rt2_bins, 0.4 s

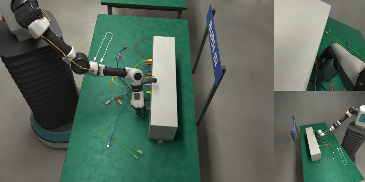R 413 -615 39, 23 -17 -96, -59 -81 0, 0, tips 15 38 106, 19 51 108, 7 44 65, -10 42 58, -22 41 53. Base. Camera -26 -1264 1344, 29 50 -82, 88 -47 3

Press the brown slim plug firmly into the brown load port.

0 130 127 129 128 128 128 255 128 129 126 129 126 126 128 128 128 128 128 128 128 128 128 128 128 128
